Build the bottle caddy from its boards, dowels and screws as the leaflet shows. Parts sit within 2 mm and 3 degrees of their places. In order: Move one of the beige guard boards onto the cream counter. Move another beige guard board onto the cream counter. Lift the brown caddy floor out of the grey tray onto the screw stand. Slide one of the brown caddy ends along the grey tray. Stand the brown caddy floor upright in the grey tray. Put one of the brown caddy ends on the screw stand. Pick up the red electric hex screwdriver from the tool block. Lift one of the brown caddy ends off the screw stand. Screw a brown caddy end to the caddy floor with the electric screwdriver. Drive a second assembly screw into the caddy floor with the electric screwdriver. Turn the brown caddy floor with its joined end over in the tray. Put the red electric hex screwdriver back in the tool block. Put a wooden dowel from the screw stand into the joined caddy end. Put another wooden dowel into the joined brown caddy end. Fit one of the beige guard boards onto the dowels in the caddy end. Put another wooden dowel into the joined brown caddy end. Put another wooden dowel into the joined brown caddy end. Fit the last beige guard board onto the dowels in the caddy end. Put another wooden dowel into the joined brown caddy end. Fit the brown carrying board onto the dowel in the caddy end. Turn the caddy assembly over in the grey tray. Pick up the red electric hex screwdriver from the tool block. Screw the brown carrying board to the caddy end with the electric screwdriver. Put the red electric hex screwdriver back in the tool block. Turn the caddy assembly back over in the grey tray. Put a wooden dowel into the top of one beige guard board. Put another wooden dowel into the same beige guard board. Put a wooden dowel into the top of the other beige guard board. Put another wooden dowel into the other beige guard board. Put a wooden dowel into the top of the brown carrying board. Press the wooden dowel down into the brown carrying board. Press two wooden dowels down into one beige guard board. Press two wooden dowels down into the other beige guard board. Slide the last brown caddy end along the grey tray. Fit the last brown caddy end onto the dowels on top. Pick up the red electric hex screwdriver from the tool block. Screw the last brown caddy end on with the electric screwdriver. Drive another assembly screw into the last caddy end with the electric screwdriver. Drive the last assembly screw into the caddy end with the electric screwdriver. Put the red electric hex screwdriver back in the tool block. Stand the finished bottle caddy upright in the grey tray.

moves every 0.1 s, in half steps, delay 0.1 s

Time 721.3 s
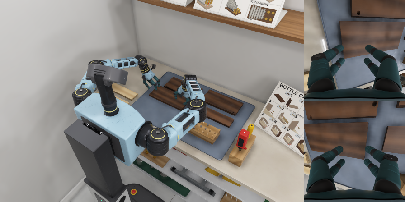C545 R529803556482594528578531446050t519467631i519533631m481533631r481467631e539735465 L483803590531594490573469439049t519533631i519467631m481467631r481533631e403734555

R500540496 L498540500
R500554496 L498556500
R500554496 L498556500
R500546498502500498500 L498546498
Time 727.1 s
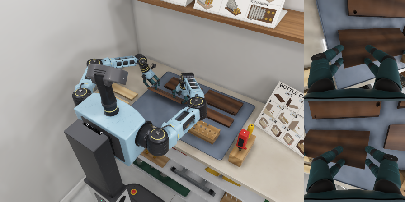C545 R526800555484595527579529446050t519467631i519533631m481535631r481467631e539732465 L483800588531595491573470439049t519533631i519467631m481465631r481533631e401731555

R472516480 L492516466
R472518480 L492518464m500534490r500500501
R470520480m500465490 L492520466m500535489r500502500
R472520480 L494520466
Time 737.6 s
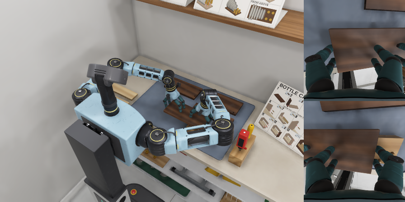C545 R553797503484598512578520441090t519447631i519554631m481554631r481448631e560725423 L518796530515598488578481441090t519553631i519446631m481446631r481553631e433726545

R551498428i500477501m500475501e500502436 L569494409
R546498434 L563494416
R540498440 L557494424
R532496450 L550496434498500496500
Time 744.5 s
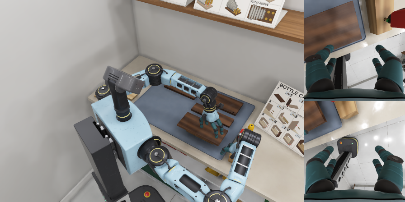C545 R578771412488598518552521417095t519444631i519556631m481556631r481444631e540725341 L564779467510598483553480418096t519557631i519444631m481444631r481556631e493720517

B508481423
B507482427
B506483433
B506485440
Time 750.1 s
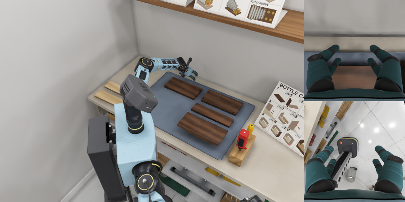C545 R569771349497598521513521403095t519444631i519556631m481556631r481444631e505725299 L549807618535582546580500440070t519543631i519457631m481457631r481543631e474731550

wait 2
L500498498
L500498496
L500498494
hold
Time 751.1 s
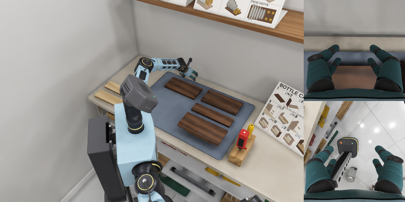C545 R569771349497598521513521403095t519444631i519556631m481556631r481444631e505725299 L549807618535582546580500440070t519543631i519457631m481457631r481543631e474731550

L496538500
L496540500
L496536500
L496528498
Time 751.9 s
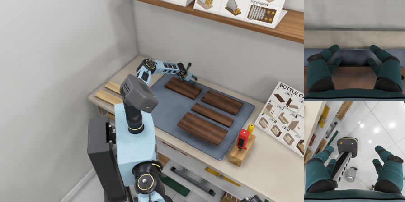C545 R569771349497598521513521403095t519444631i519556631m481556631r481444631e505725299 L548816617535582546580500440070t519543631i519457631m481457631r481543631e477733549

L462500452
L456500442
L450498438
L450498436
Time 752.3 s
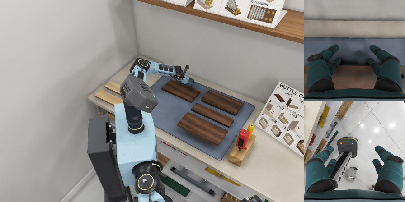C545 R569771349497598521513521403095t519444631i519556631m481556631r481444631e505725299 L542816609535582546580500440070t519543631i519457631m481457631r481543631e467732550

L450500436
L452500436
L456500442
L460500448r500500499
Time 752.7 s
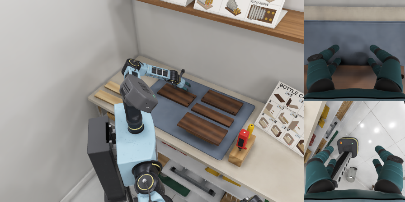C545 R569771349497598521513521403095t519444631i519556631m481556631r481444631e505725299 L534816599535582546580500440070t519543631i519457631m481457631r481543631e455731549

L468500458m500500499
L474498468
L486490484
L496480498
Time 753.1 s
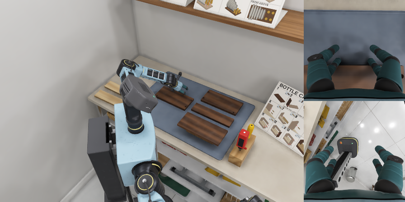C545 R569771349497598521513521403095t519444631i519556631m481556631r481444631e505725299 L529816592535582546580500440070t519543631i519457631m481457631r481543631e448730548

L502462504
L504448506m500500501e478502492
L502442504r500500501
L502444504
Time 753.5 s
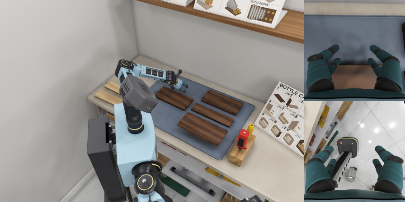C545 R569771349497598521513521403095t519444631i519556631m481556631r481444631e505725299 L529810593535582546580500440070t519543631i519457631m481457631r481543630e446730547

L500462502
hold
hold
hold
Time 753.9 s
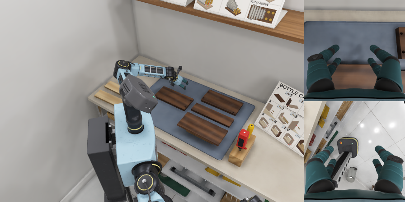C545 R569771349497598521513521403095t519444631i519556631m481556631r481444631e505725299 L530804593535582546580500440070t519543631i519457631m481457631r481543631e443730546

hold
L498498498 B497501502
B488505510
B475510520
B462514530
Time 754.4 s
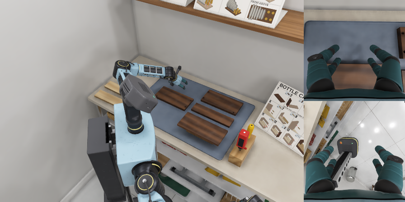C545 R569772351496598521514521403095t519444631i519556631m481556631r481444631e505725300 L527804594534582546581500441070t519543631i519457631m481457631r481543631e439730546

B452518537
B445520542
B442521544
B444520543
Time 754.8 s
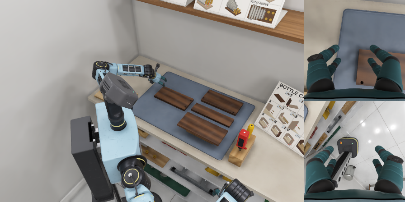C545 R554771367495598520524521405095t519444631i519556631m481556631r481444631e496726310 L487804605529582549586500450070t519543631i519457631m481457631r481543631e406730547

B449518540
B457516534
B468512525
B481507515
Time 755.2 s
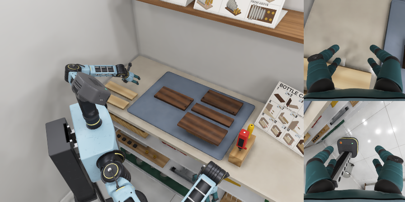C545 R537771383492598519536521409095t519444631i519556631m481556631r481444631e487725320 L441804611523582552592500460070t519543631i519457631m481457631r481543631e369730545

hold
hold
hold
hold
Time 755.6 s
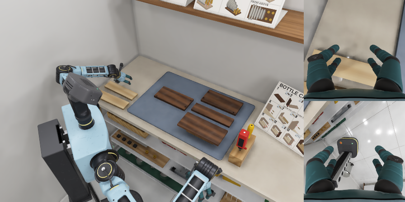C545 R533771386492598519538521410095t519444631i519556631m481556631r481444631e484725321 L432803611522582553593500462070t519543631i519457631m481457631r481543631e360730543

hold
hold
hold
hold
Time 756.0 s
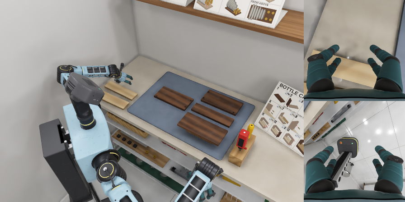C545 R533771386492598519538521410095t519444631i519556631m481556631r481444631e484725321 L432804612522582553593500462070t519543631i519457631m481457631r481543631e361730543

R490506512506500510500t500504500i500497500m500496500r500504500
R474512526514502520500t500513500i500489500m500488500r500512500
R458518542522502530500i500489500m500488500r500512500
R448522554526504536500t500512500i500489500m500488500r500512500
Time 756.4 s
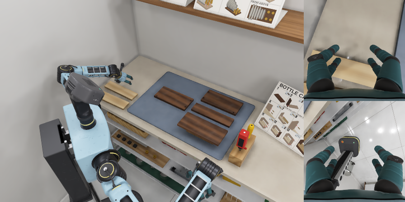C545 R532772388487597522537526411088t519449631i519553631m481552631r481448631e485725322 L432804612522582553593500462070t519543631i519457631m481457631r481543631e361730543

R442520564532506544500t500512500i500489500m500488500r500512500
R441520570534510552500t500512500i500489500m500488500r500512500
R443514572536514556500t500512500i500489500m500488500r500512500
R445510572536516556500t500511500i500488500m500488500r500512500
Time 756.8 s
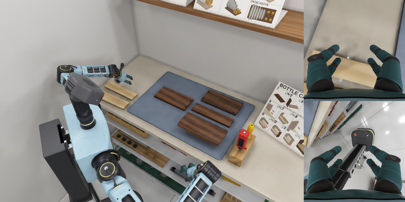C545 R522775399466586538525548416058t519465631i519539631m481538631r481462631e487726323 L432804612522582553593500462070t519543631i519457631m481457631r481543631e361730543

R451504570536520556500t500505500i500488500m500489500r500510500
R458500566534524558500t500504500i500495500m500495500r500505500
R468496562532526558500t500502500i500495500m500496500r500504500
R478496558528530558500t500506499i500492498m500492498r500508498
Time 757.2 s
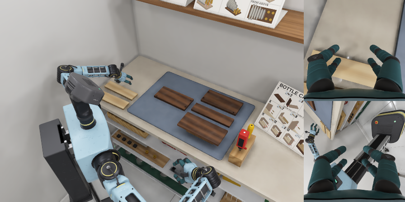C545 R514776410448565556501566425038t519474631i519528632m481527631r481473631e490729326 L432804612522582553593500462070t519543631i519457631m481457631r481543631e361730543

R488496556526532558500t500501500i500498500m500499500r500502500
R496498552524534558500i500499500m500500501
R504502546520536558500m500502501e514516514
R512504542518538558500
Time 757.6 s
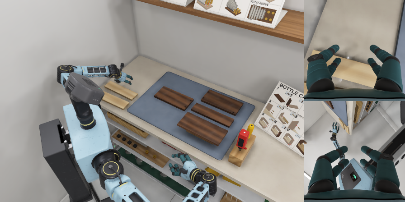C545 R510774422442531575461570441031t519477631i519524631m481523631r481477631e493732328 L432804612522582553593500462070t519543631i519457631m481457631r481543631e361730543

R520508538514538556500
R524512536514538556500
R530514536512538558500
R534516536512538558500
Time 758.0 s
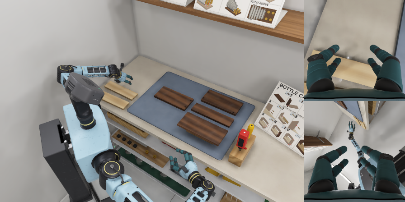C545 R514775430453506588428556459032t519476631i519524631m481524631r481476631e495736330 L432804612522582553593500462070t519543631i519457631m481457631r481543631e361730543

R536514540512538560500
R536512542512536560500
R536506548514532562500
R536502550516530562500
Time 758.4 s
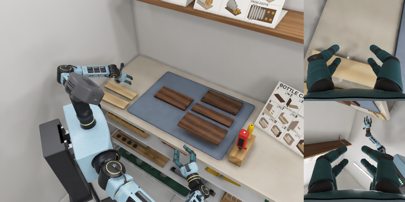C545 R520777437475487596407529479032t519476631i519524631m481524631r481476631e497741333 L432804612522582553593500462070t519543631i519457631m481457631r481543631e361730543

R536500554518528562500
R536500556520526562500
R534504554520524562500e514540540 L498498498
R532508552518522564500
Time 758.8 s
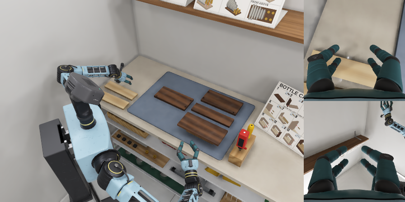C545 R527777447498472596400495496032t519476631i519524631m481524631r481476631e499748339 L432804612522582553593500462070t519543631i519457631m481457631r481543631e361730543

R528516550516522566500
R524522548516520566500
R520530546514518566500
R516538542514516568500
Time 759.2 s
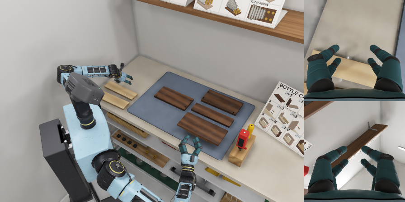C545 R533779456521466591409458505032t519476631i519524631m481524631r481476631e500755345 L432804612522582553593500462070t519543631i519457631m481457631r481543631e361730543

R512544542512516568500
R506548540512514568500e492542536
R500552540512512568500e492540536
R492556540513510570500e490538536
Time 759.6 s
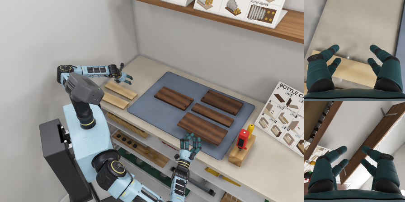C545 R536786463542471586433426508032t519476631i519524631m481524631r481476631e499763351 L432804612522582553593500462070t519543631i519457631m481457631r481543631e360730543

R486558540510510568500e488538534
R480558538510508566500
R476554536508506560500
R476550532508504554500
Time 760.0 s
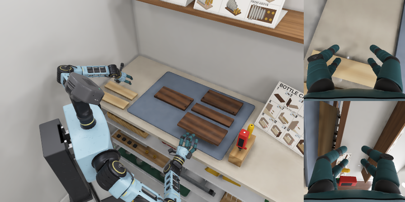C545 R535796470555485582468406505032t519476631i519524631m481524631r481476631e497769357 L432804612522582553593500462070t519543631i519457631m481457631r481543631e360730543

R484542532506504544500
R492532532506502536500
R504518530
R510508526502500512500
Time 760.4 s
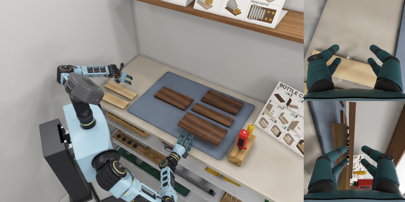C545 R533804476560498580495400501032t519476631i519524631m481524631r481476631e495774363 L432804612522582553593500462070t519543631i519457631m481457631r481543631e360730543

R510502516
hold
hold
hold
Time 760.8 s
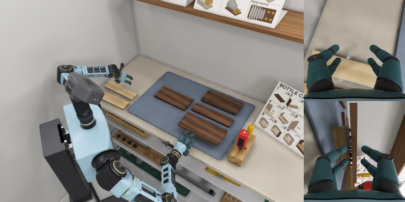C545 R534805480560500580501400500032t519476631i519524631m481524631r481476631e495775366 L432804612522582553593500462070t519543631i519457631m481457631r481543631e360730543

hold
hold
R500500496
R502500494
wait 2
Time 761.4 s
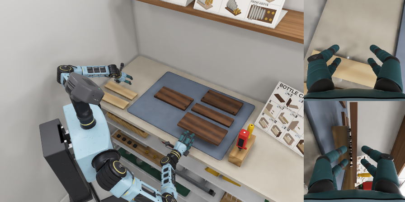C545 R534805480560500580501400500032t519476631i519524631m481524631r481476631e495774366 L432804612522582553593500462070t519543631i519457631m481457631r481543631e360730543

hold
hold
R504498508
R510498520498502498500
R514498528
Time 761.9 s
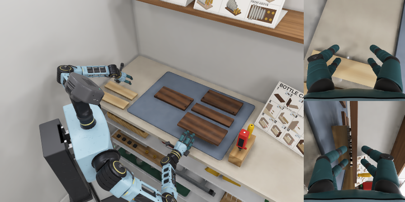C545 R535805480560500580500400500032t519476631i519524631m481524631r481476631e495774366 L432804612522582553593500462070t519543631i519457631m481457631r481543631e360730543

R516498528
R518498528
R520498526
R518498522
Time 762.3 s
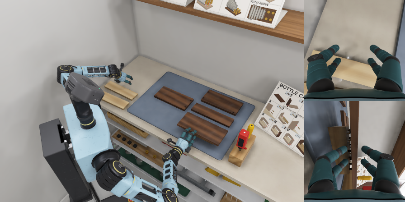C545 R538805486560500580500400501032t519476631i519524631m481524631r481476631e496775371 L432804612522582553593500462070t519543631i519457631m481457631r481543631e360730543

R516500518
R510500512
hold
hold
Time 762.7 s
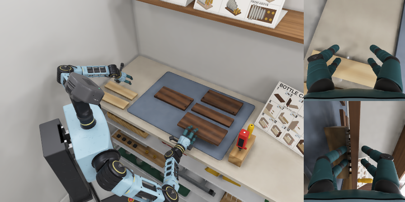C545 R541806489560500580500400501032t519476631i519524631m481524631r481476631e496775375 L432804612522582553593500462070t519543631i519457631m481457631r481543631e360730543

Rt500505500i500495500m500494500r500505500
hold
Rt500505500i500495500m500494500r500505500
Rt500505500i500495500m500494500r500506500
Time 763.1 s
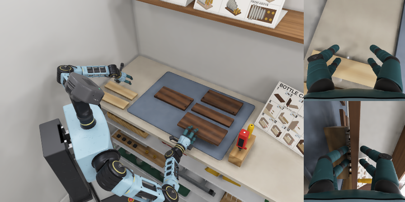C545 R541806489560500580500400501024t519480631i519520631m481519631r481480631e496775376 L432804612522582553593500462070t519543631i519457631m481457631r481543631e360730543

Rt500505500i500495500m500494500r500505500
Rt500505500i500495500m500494500r500505500
Rt500505500i500495500m500499500r500506500
Rt500503500i500495500
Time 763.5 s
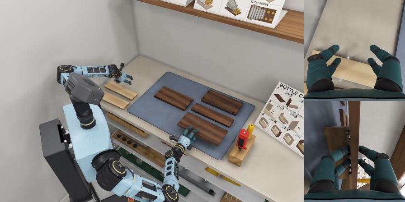C545 R541806489561500580500400501014t519485631i519516631m481515632r481485631e496775376 L432804612522582553593500462070t519543631i519457631m481457631r481543631e360730543

Rt500513495i500480491m500478490r500520491
Rt500524486i500464476m500461474r500535476
Rt500527482i500459469m500457468r500540469
Rt500524486i500462474m500461473r500537474
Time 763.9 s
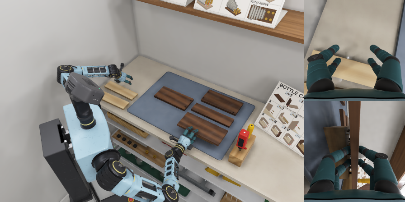C545 R541806489561500580500400501009t519488630i519513631m481513631r481488631e496775376 L432804612522582553593500462070t519543631i519457631m481457631r481543631e360730543

Ri500463474r500536474
Rt500526484i500460470m500459469r500539470
Rm500458468
hold
